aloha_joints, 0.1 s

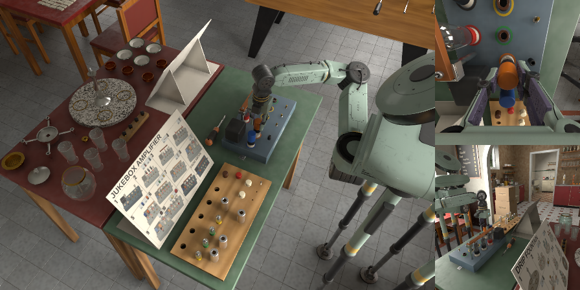R joints 79 104 -73 119 111 -98 -47, 605 -117 113, 0 0 -100, -100 0 0, 31. Torso joints 619. Base. Camera 303 780 1189, 29 -53 -79, -89 -46 -2
[1.387, 1.812, -1.269, 2.076, 1.931, -1.707, -0.822, 0.26, 0.619, 0.000, 0.000, 0.000]

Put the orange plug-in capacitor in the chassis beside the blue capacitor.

[1.388, 1.803, -1.278, 2.084, 1.918, -1.702, -0.820, 0.16, 0.619, 0.000, 0.000, 0.000]
